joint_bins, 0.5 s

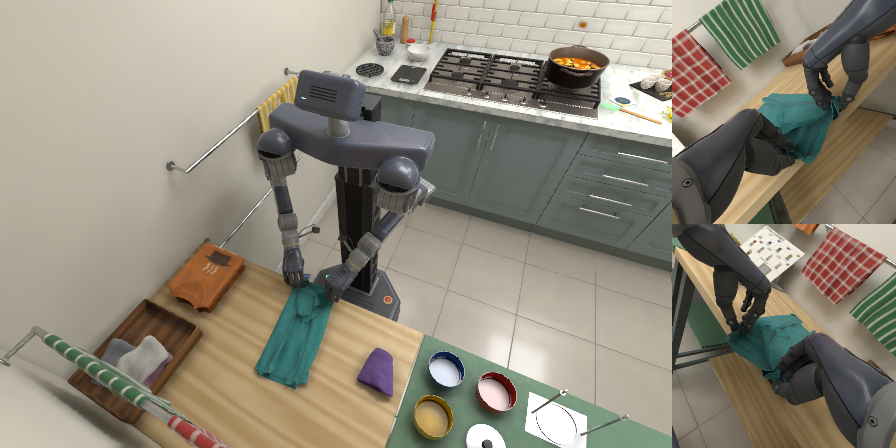R joints -47 -45 8 126 -5 -25 16, 286 -60 801, 26 23 -94, 80 50 34, 8, tips 16 32 124, 21 57 126, 4 52 125, -13 58 121, -28 56 109. L joints -5 -49 -16 126 2 -22 -13, 282 58 801, 30 -18 -94, -88 34 -34, 1, tips 15 -35 126, 22 -52 126, 4 -52 126, -12 -57 121, -27 -56 110. Torso joints 558. Base. Camera 813 411 1899, -58 -33 -75, -44 90 -6

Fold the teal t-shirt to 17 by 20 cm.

128 128 128 128 128 128 128 0 128 133 127 128 121 127 128 125 127 128 121 128 128 123 128 128 129 128 128 128 127 128 0 131 107 117 126 139 122 129 133 125 128 135 128 128 132 128 128 128 128 128
